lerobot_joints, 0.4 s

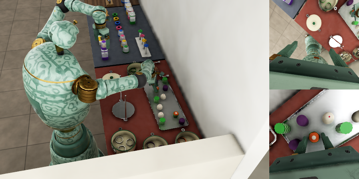R joints 87 17 -107 56 -133 82 -105, 639 -211 823, 23 -27 -94, -77 -64 0, 48. L joints 129 28 -94 106 -98 114 -139, 403 86 1166, 0 0 -100, 0 -100 0, 110. Torso joints 317. Base. Camera -378 -1070 2134, 48 51 -71, 74 -67 2
{"right_j1.pos": 86.7, "right_j2.pos": 16.6, "right_j3.pos": -106.8, "right_j4.pos": 55.5, "right_j5.pos": -133.3, "right_j6.pos": 81.7, "right_j7.pos": -104.6, "right_grip.pos": 44, "left_j1.pos": 129.2, "left_j2.pos": 27.9, "left_j3.pos": -93.6, "left_j4.pos": 105.9, "left_j5.pos": -98.0, "left_j6.pos": 113.8, "left_j7.pos": -139.5, "left_grip.pos": 100, "t1.pos": 316.7, "forward.pos": 0.0, "left.pos": 0.0, "turn_left.pos": 0.0}

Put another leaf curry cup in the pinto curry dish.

{"right_j1.pos": 85.4, "right_j2.pos": 15.8, "right_j3.pos": -106.7, "right_j4.pos": 53.5, "right_j5.pos": -133.2, "right_j6.pos": 80.5, "right_j7.pos": -104.8, "right_grip.pos": 38, "left_j1.pos": 129.2, "left_j2.pos": 27.9, "left_j3.pos": -93.6, "left_j4.pos": 105.9, "left_j5.pos": -98.0, "left_j6.pos": 113.8, "left_j7.pos": -139.5, "left_grip.pos": 100, "t1.pos": 316.7, "forward.pos": 0.0, "left.pos": 0.0, "turn_left.pos": 0.0}
